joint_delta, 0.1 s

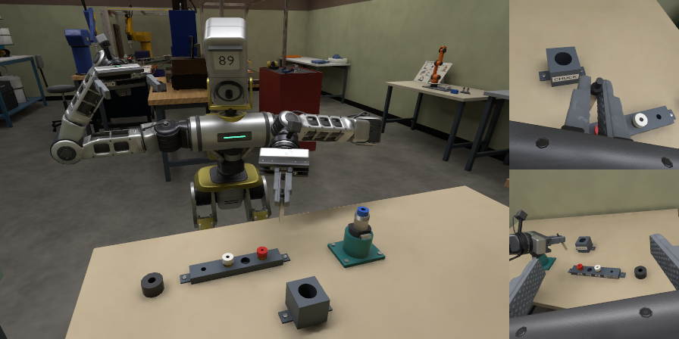R joints 68 80 16 131 -74 86 36, 283 -269 366, 88 41 -22, 42 -91 -3, 110. L joints 101 32 -82 110 -129 70 65, 548 31 173, 81 -28 -51, -33 -94 -1, 9. Torso joints 238. Base. Camera 1049 -140 484, -89 20 -42, 22 98 0

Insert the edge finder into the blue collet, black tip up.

R498497503502498503502500 L518573507529521502480491 T501 B500500500
